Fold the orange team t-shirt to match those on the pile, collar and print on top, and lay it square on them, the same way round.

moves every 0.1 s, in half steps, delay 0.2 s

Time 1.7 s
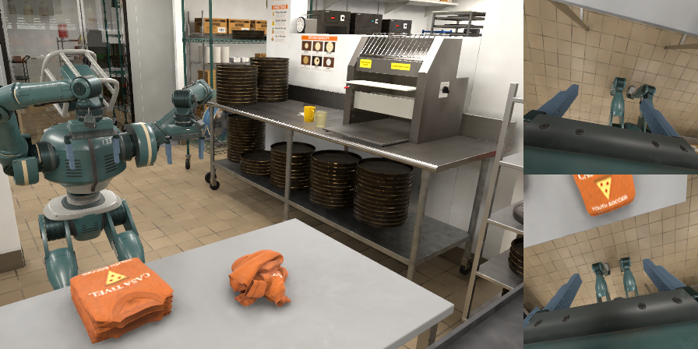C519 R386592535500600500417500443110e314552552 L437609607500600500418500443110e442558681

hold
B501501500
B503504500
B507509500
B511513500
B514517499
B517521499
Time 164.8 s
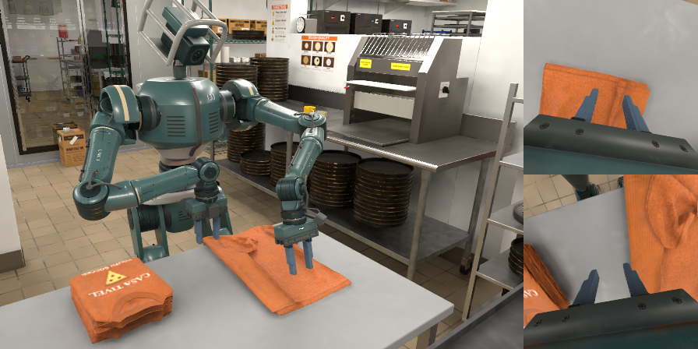C519 R466645527500600500582500557045e398602495 L532647492517596477418501443044e544570572

hold
B500504500
L500500500 B500511500
B500514500
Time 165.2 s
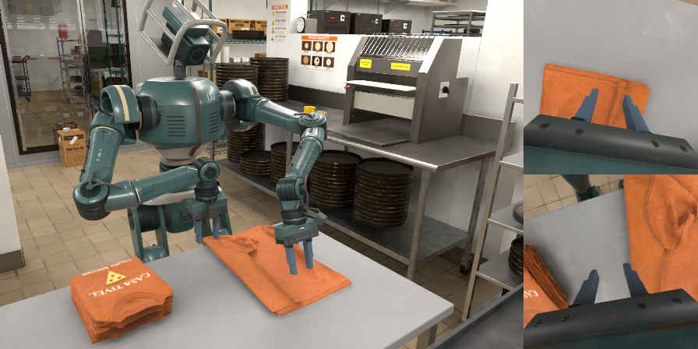C519 R466645527500600500582500557045e398602495 L532647492517596476418500443044e544570573

B500511500
hold
B500501500
B499501500
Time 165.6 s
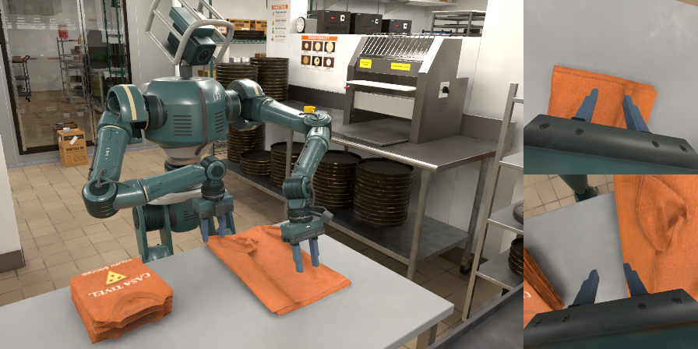C519 R470645530500600500582500557045e402602498 L537647495517596476418500443044e548570575

B499502500
B500503500
B500504500
B500506500
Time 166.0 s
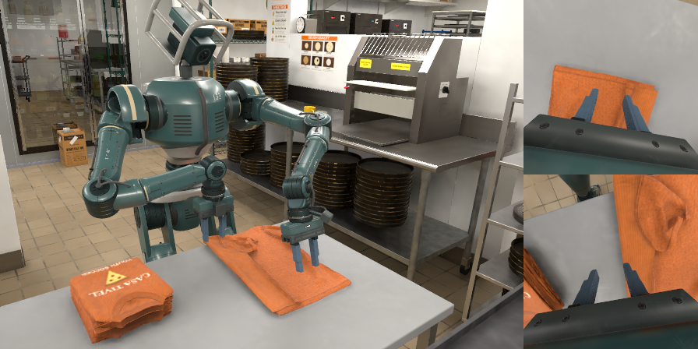C519 R470645530500600500582500557045e403602499 L537647495517596476418500443044e548570576

B500507500
B500507500
B500508500
B500508500
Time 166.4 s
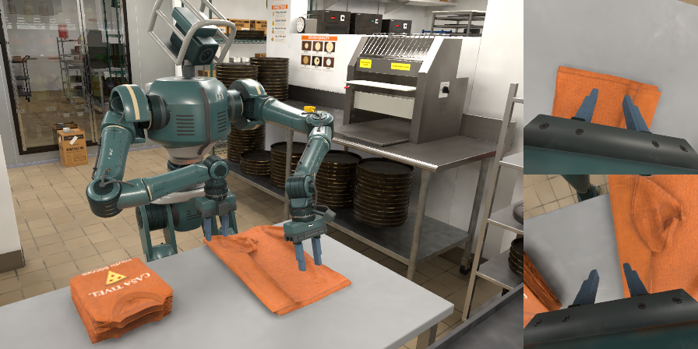C519 R472645532500600500582500557045e405602500 L539647496517596476418500443044e550570577

B500509500
B499509500
B499510500
B500510500
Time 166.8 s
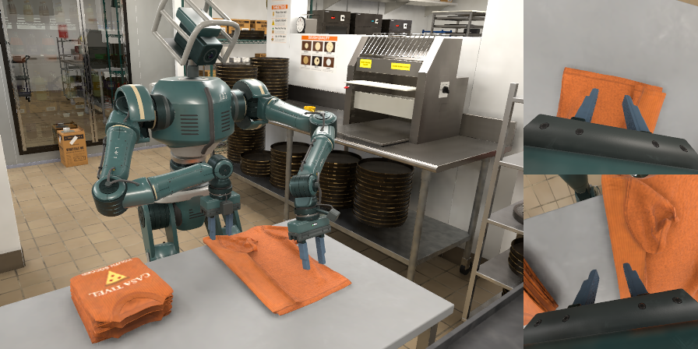C519 R475645534500600500582500557045e407602502 L542647498517596476418500443044e553570579

B500511500
B500511500
B500511500
B500511500
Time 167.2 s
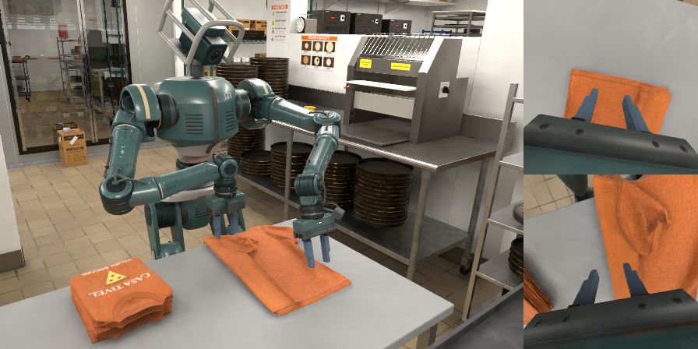C519 R479645536500600500582500557045e411602504 L545647501517596476418500443044e556570581

B499511500
B499511500
B500510500
B500510500
